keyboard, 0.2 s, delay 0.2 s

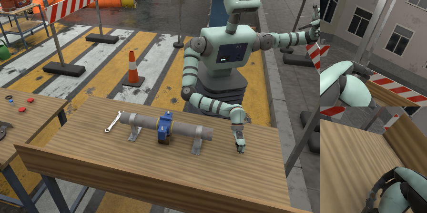R 413 936 826, 0 100 0, 5 0 -100, 6, tips 15 25 90, 15 51 92, 5 37 55. L 731 410 1136, -91 28 -31, -29 10 95, 81, tips 13 10 103, 18 -89 104, 3 -89 105. Base. Camera 1760, 0 61 79, 100 0 0

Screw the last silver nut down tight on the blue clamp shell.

R> a26 r43 w2 q4 x6
